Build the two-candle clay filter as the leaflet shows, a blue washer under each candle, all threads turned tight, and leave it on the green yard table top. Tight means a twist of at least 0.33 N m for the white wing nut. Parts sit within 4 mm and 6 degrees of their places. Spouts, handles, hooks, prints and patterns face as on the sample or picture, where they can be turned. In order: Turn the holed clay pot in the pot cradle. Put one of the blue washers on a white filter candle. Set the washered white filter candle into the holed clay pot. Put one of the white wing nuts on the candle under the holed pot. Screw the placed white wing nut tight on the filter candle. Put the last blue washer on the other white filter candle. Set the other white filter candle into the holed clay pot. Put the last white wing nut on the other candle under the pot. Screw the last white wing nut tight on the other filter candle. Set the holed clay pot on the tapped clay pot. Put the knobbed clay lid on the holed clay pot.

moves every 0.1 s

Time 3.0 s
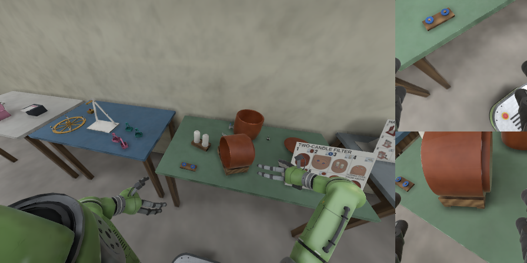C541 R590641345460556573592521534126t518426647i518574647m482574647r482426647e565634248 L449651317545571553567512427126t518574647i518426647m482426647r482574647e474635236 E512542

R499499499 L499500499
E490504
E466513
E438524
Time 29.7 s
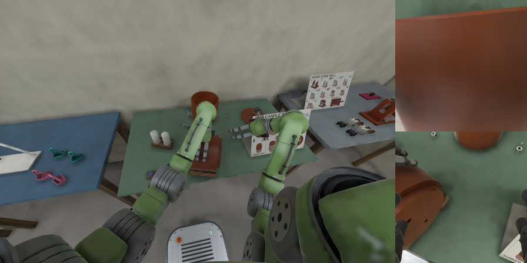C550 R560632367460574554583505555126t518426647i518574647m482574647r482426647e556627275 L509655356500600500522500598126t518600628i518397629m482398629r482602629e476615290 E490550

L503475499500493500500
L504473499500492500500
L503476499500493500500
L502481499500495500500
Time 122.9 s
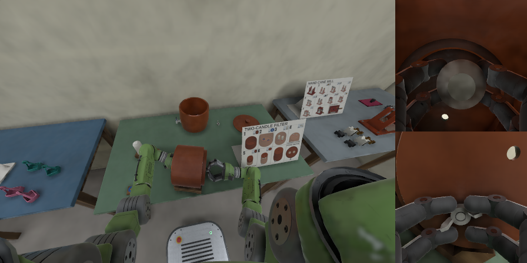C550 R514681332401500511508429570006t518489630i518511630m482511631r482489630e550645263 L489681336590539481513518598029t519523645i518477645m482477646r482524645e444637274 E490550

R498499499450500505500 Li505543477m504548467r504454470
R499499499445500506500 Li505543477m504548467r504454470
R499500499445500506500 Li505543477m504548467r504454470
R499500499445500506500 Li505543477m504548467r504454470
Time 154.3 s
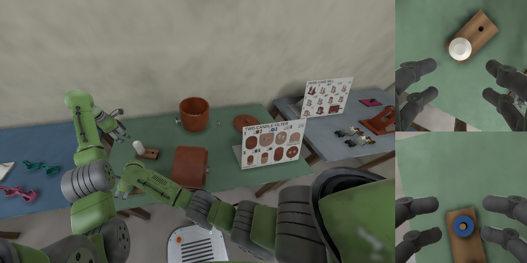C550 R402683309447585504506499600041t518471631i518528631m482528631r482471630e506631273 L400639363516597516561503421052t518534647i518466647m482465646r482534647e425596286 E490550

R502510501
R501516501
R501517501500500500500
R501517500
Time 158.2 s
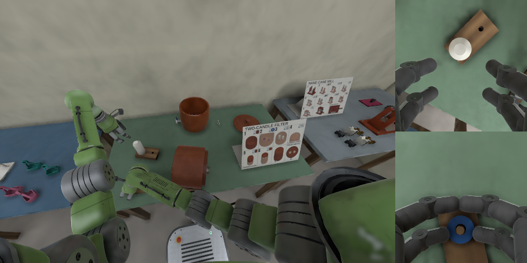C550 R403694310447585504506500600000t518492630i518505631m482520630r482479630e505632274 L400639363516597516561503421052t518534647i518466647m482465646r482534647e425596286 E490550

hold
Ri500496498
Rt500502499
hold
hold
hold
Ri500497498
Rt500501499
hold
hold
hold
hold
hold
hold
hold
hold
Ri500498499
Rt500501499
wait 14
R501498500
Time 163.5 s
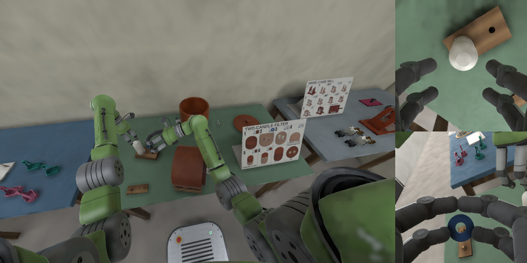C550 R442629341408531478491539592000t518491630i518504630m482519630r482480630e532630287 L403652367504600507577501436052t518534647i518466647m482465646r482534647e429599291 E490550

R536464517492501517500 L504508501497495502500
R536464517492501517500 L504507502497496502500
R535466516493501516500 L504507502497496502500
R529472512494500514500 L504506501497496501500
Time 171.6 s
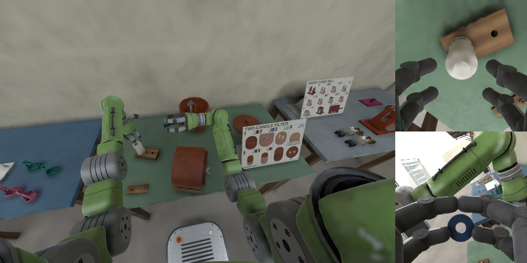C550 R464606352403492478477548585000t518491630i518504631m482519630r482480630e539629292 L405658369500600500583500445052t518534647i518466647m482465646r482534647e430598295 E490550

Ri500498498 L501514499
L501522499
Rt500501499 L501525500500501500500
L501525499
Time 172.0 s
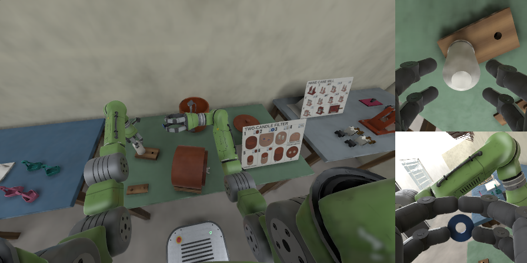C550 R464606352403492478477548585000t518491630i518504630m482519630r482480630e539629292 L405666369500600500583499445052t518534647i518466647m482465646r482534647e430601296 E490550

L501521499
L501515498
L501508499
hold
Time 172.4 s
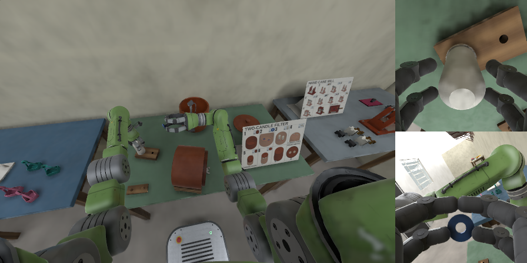C550 R464606352403492478477548585000t518491630i518504630m482519630r482480630e539629292 L405673369500600500583499444052t518534647i518466647m482465646r482534647e430604296 E490550

L501500499
hold
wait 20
Lt500497500i500503500m500503500r500497500
Lt500491500i500509500m500509500r500491500
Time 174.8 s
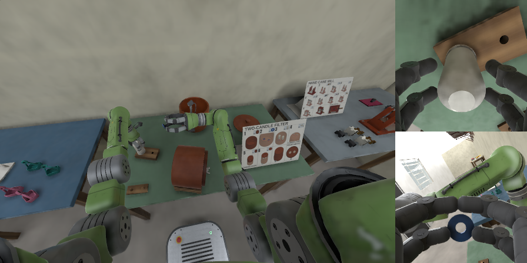C550 R464606352403492478477548585000t518491630i518504630m482519630r482480630e539629292 L405673369500600500583500444050t518533647i518467647m482466646r482533647e430604296 E490550

Lt500488500i500512500m500512500r500488500
Lt500489500i500512500m500512500r500488500
Lt500495498i500507498m500507498r500493498
Lt500482493i500525490m500526490r500474490
Lt500471485i500541477m500542477r500458477
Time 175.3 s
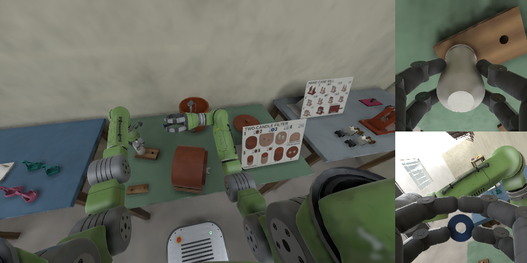C550 R464606352403492478477548585000t518491630i518504630m482519630r482480630e539629292 L405673369500600500583500444031t518523646i518476646m482475647r482524647e430605296 E490550

L500499499t500468483i500544473m500545473r500454472
Lt499468483i500544473m500545473
Lt499470484i500543474m500544474r500456473
Lt499471485r500457474
Li500543475m500543475
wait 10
Ri500497499
hold
hold
hold
hold
hold
hold
hold
hold
hold
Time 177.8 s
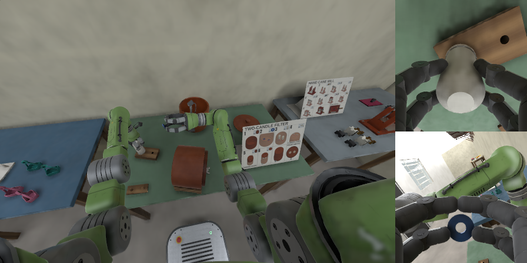C550 R464606352403492478477548585000t518491630i518504630m482519630r482480630e539629292 L405674369500600500583500444026t519520645i518478645m482478645r482522645e430604296 E490550

L501495498
L501491498i501543475m501543475r501457474
L501487499i501543475m501543475r501457474
L501484499i501543475m501543475r501457474
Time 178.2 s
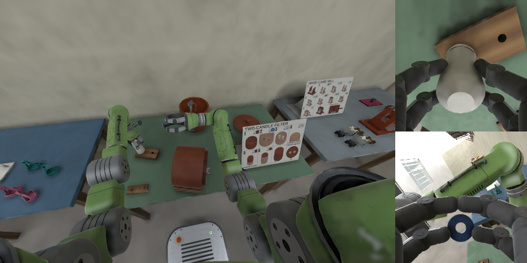C550 R464606352403492478477548585000t518491630i518504630m482519630r482480630e539629292 L405670369500600500583500444026t519520645i518478645m482478645r482522645e430604295 E490550

L502480501501500499500i501543475m501543475r501457474
R502499499 L503480504503499498500i501543475m501543474r501457474
R504497500500500501500 L507483512506498496500i501543475m501543474r501457474
R506495501i500498499 L511488518508497493500i501543475m501543474r501457474
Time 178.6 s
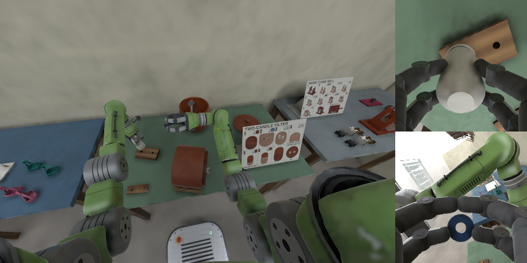C550 R464605352403491478477548585000t518491630i518504630m482519630r482480630e540629292 L407663373504600506584499446026t519520645i518478645m482478645r482522645e430601296 E490550

R507494502499500502500 L516492524511497490500i501543475m501543474r501457474
R507493502 L518496525512496488500i501543475m501543474r501457474
R507493502499500502500 L519496524512496486500t498471486i501543475m501543474r501457474
R508493502499500502500 L520495521512496485500i501543475m501543474r501457474
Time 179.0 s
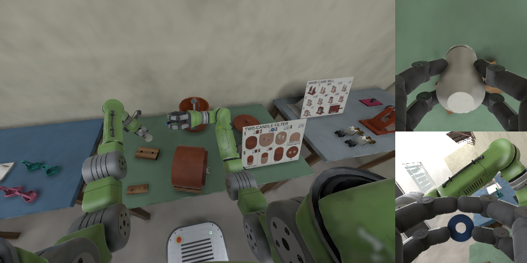C550 R467602354403489478476548584000t518491630i518504630m482519630r482480630e540628293 L415661384521595522586492450026t519520645i518478645m482478645r482522645e428600297 E490550

R508494501499499502500 L520494518512497485500i502543475m501543474r501457474
R508493501499499502500 L520493515512498485500i502543475m502543474r502457474
R507493502499500502500 L519491512512498484500i502543475m502543474r502457474
R507493502499500502500 L518490508511498484500i502543475m502543474r502457474
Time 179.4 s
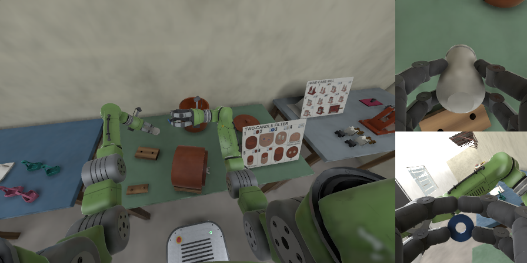C550 R470600355404486478474549583000t518491630i518504630m482519630r482480630e541628294 L424658391540583538585481451026t519520645i518478645m482478645r482522645e427603295 E490550

R507494501500500502500e501497503 L517488505511499484500i502543475m502543474r502457474e497513492
R507494501500500502500e501497503 L518488501511500484500i502543475m502543474r502457474
R506494501499500502500e501498504 L518486497511500484500i502543475m502543474r502457474
R506494502499499502500e501498504 L517484494511501483500i502543475m502543474r502457474
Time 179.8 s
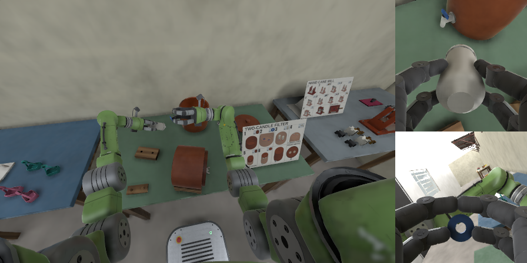C550 R473597356404483478472549583000t518491630i518504630m482519630r482480630e542627295 L432652392557565550580471447026t519520645i518478645m482478645r482522645e426609290 E490550

R507495502499499502500e501499505 L517483490510501483500t499471486i502543475m502543474r502457474
R507495502500500502500 L517482486510501484500i502542475m502543474r502457474
R506494501500500502500 L517481482510502484500i502542475m502543474r502457474
R506493501499500502500 L517479478511503484500i502542475m502543474r502457474
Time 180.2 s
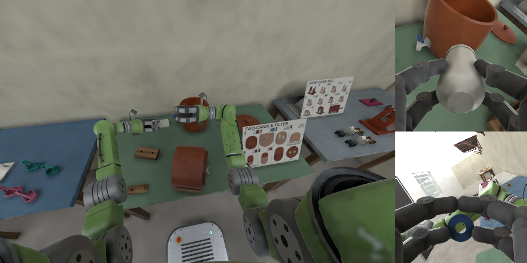C550 R475595357405480477470549582000t518491630i518504630m482519630r482480630e543626296 L439644386571543556571461441026t519520645i518478645m482478645r482522645e428615282 E490550

R506494501499500502500 L517477473510503483500i502542475m502543474r502457474
R506495501 L516475469510503483500i502542475m502543474r502457474
R507495501500500502500 L516474465509503483500i502542475m502543474r502457474
R507494502 L516474462509504484500i502542475m502543474r502457474
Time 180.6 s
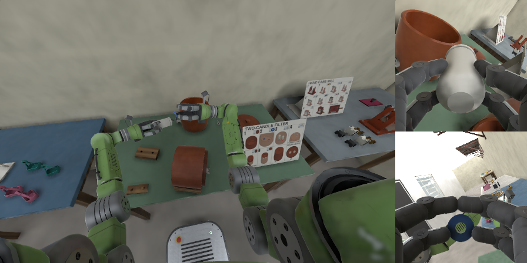C550 R478593358405477478469549582000t518491630i518504630m482519630r482480630e543626297 L446633373580517558559454433026t519520645i518478645m482478645r482522645e431621270 E490550

R506494502499499502500 L516473459508504485500i502542475m502543474r502457474
R505495501 L515472457508505486500i502542475m502543474r502457474
R505496500499500502500 L514472456507505486500i502542475m502543474r502457474
R505496500 L513473456506505487500i502542475m502543474r502457474
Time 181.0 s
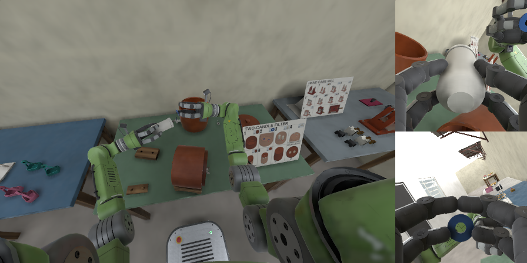C550 R480591359406475477467549581000t518491630i518504630m482519630r482480630e544625298 L451621356584495555546452425026t519520645i518478645m482478645r482522645e437624257 E490550

R504497500500500501500 L514472458505505489500i502542475m502543474r502457474
R503499500500499501500 L514472461505504490500i502542475m502543474r502457474
R502500500 L513476469504504492500i502542475m502543474r502457474
R501500500499500501500 L510482477503503494500i502542475m502543474r502457474
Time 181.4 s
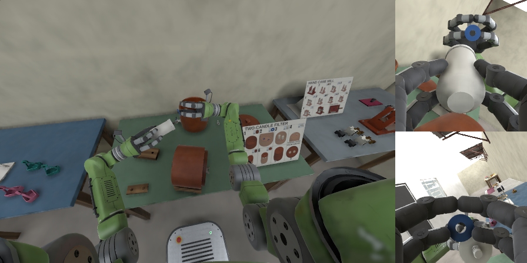C550 R481591360406474477466549580000t518491630i518504630m482519630r482480630e544625300 L457610342584481550536451421026t519520645i518478645m482478645r482522645e444625245 E490550

L506490487i502542475m502543474r502457474
Li502542475m502543474r502457474
Li502542475m502543474r502457474
L500500499500501499500i502542475m502543474r502457474
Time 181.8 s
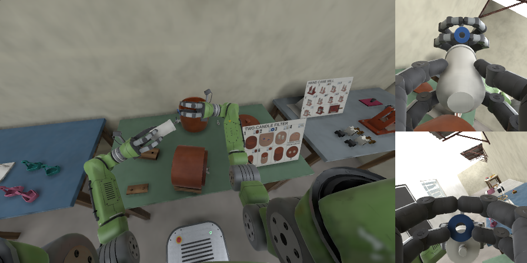C550 R481591360407473477466549580000t518491630i518504630m482519630r482480630e544625299 L458608340585479549535451420026t519520645i518478645m482478645r482522645e445625243 E490550

L500500499i502542475m502543474r502457474
Li502542475m502543474r502457474
Li502542475m502543474r502457474
Li502542475m502543474r502457474
R500499498 Li502542475m502543474r502457474
R500498498 Li502542475m502543474r502457474
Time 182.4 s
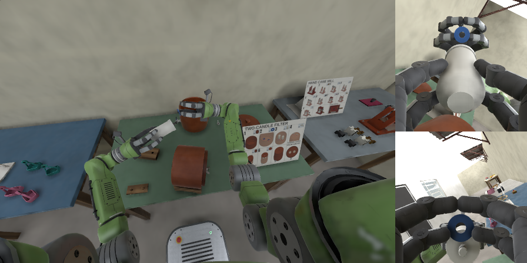C550 R481591360407473477466549580000t518491630i518504630m482519630r482480630e544625299 L457608340585479549534451420026t519520645i518478645m482478645r482522645e445625243 E490550

Li502542475m502543474r502457474
Ri500499499 Li502542475m502543474r502457474
Li502542475m502543474r502457474
Li502542475m502543474r502457474
Li502542475m502543474r502457474
Lt498472486i502542475m502543474r502457474
Li503542475m502543474r502457473
Li503542475m503543474r502457473
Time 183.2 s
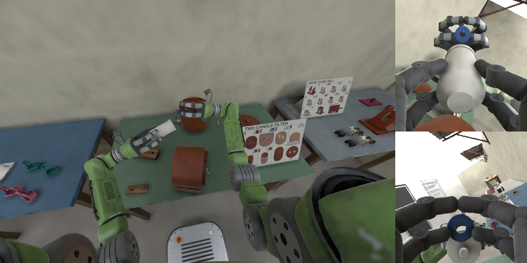C550 R481591360407473477466549580000t518491630i518504630m482519630r482480630e544625299 L457608340585479549534451420026t519520645i518478645m482478645r482521645e445625243 E490550

Ri500498499 Lt499471486i503543475m502544474r502457473
Li503543474m502544473r502456473
Li503543474m502544473r502456473
Li503543474m503544473r503456473
Li503543474m503544473r503456473
Li503543474m503544473r503457473
Li503543474m503544473r503457473
Li503543474m503544473r503457473
Ri500497499 Li503543474m503544473r503457473
Li503543474m503544473r503457473
Li503543474m503544473r503457473
Li503543474m503544473r503457473
Li503543474m503544473r503457473
Li503543474m503544473r503457473
Li503543474m503544473r503457473
Li503543474m503544473r503457473
Li503543474m503544473r503457473
Li503543474m503544473r503457473
Li503543474m503544473r503457473
Li503543474m503544473r503457473
Li503543474m503544473r503457473
Li503543474m503544473r503457473
Li503543474m503544473r503457473
Li503543474m503544473r503457473
Li503543474m503544473r503457473
Li503543474m503544473r503457473
R501500499 Li503543474m503544473r503457473
R502503497 Li503543474m503544473r503457473
R502508495 Li503543474m503544473r503457473
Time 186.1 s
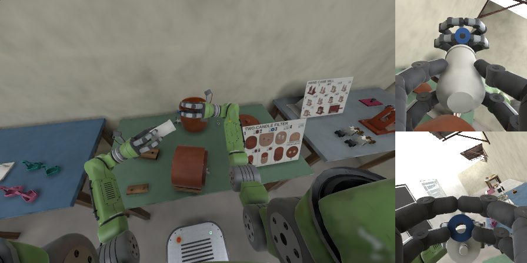C550 R481592359406473477466549580000t518491630i518504630m482519630r482480630e544625299 L457608340585479549534451420026t519520645i518478645m482478645r482521645e445625243 E490550

R502513493 Li503543474m503544473r503457473
R503516492500499500500 Li503543474m503544473r503457473
R502514492 Li503543474m503544473r503457473
R499511492 Li503543474m503544473r503457473
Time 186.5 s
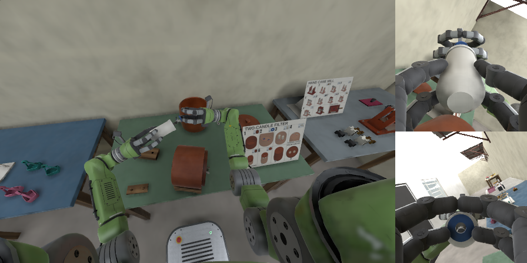C550 R482598357407473477466549580000t518491630i518504630m482519630r482480630e544628296 L457608340585479549534451420026t519520645i518478645m482478645r482521645e445625243 E490550

R496507493 Li503543474m503544473r503457473
R495504494 Li503543474m503544473r503457473
R494501495 Li503543474m503544473r503457473
R494501495 Li503543474m503544473r503457473
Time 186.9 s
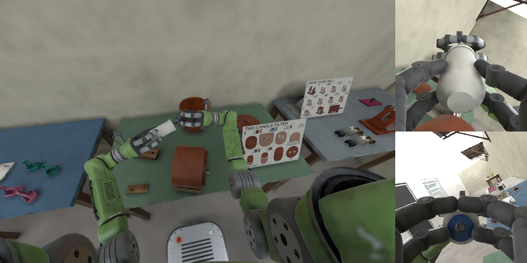C550 R479600355407473476465549580000t518491630i518504630m482519630r482480630e544629294 L457608340585479549534451420026t519520645i518478645m482478645r482521645e445625243 E490550

R494501495i500498499 Li503543474m503544473r503457473
R493501495 Li503543474m503544473r503457473
R493501495 Li503543474m503544473r503457473
R495500496 Li503543474m503544473r503457473
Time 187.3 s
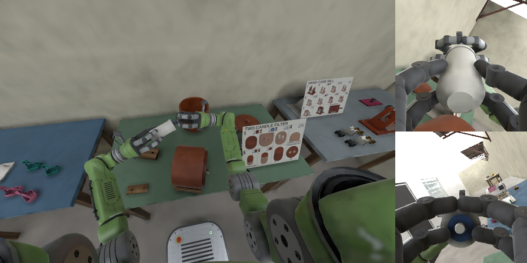C550 R477600353407473476465549580000t518491630i518504630m482519630r482480630e543630292 L457608340585479549534451420026t519520645i518478645m482478645r482521645e445625243 E490550

R498500497 Li503543474m503544473r503457473
Li503543474m503544473r503457473
Li503543474m503544473r503457473
Li503543474m503544473r503457473
Li503543474m503544473r503457473
Li503543474m503544473r503457473
Li503543474m503544473r503457473
Li503543474m503544473r503457473
Li503543474m503544473r503457473
Lt498472487i503543475m503544473r503457474
Li503543475m503544473r503457474
Li503543474m503544473r503457473
Li504543474m503544473r503457473
Li504543474m503544473r503457473
Rt500499500i500500499m500498499r500502499 Li504543475m503544474r503457474
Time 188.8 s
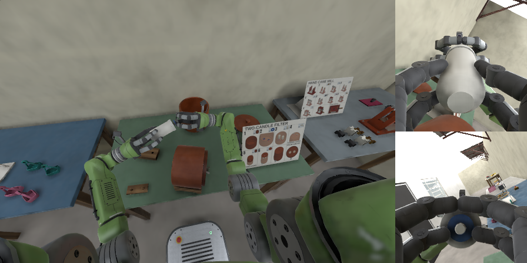C550 R476600353407473476465549580000t518491630i518504630m482519630r482480630e543630292 L457608340585479549534451420026t518521645i518478645m482478645r482521645e445625243 E490550

Rt500492501i500510501m500502500r500498500 Li504543475m503544474r503457474
Rt500484501i500521501m500507500r500494500 Li504543475m503544474r503457474
Rt500482501i500524500m500509500r500492500 Li504542475m503544474r503457474
Rt500487501 Li504542475m503544474r504457474
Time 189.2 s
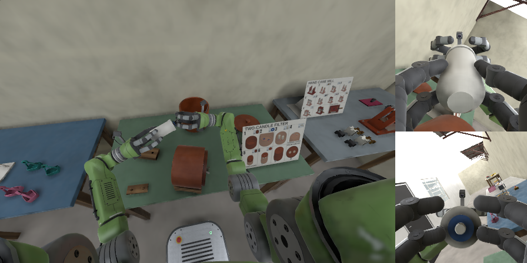C550 R476600353407473476465549580033t518474631i518523631m482525630r482474631e543630292 L457608340585479549534451420026t518521645i518478645m482478645r482521645e445625243 E490550

Ri500509499 Li504542475m503544474r504457474
Rt500499500i500503500 Li504542475m503544474r504457474
Rt500501499 Li504542475m503544474r504457474
Rt500502499i500499500 Li504542475m503544474r504457474
Li504542475m504544474r504457474
Li504542475m504544474r504457474
Li504542475m504544473r504457474
Li504542475m504544473r504457474
Li504542475m504544473r504457474
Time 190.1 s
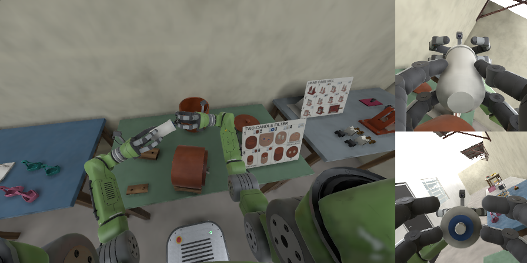C550 R476600353407473476465549580039t518472631i518528631m482528630r482472631e543630292 L457608340585479549534451420026t518521645i518478645m482478645r482521645e445625243 E490550

Li504542475m504544474r504457474
R502499499t500505500i500495500m500495500r500505500 Li504542475m504544473r504457474
R505498501t500510500i500489500m500490500r500511500 Li504542475m504544473r504457474
R510497504t500504499i500493498m500493498r500507498 Li504542475m504544473r504457474
R514497507501500499500t500498500i500499500m500499500r500501500 Li504542475m504544473r504457474
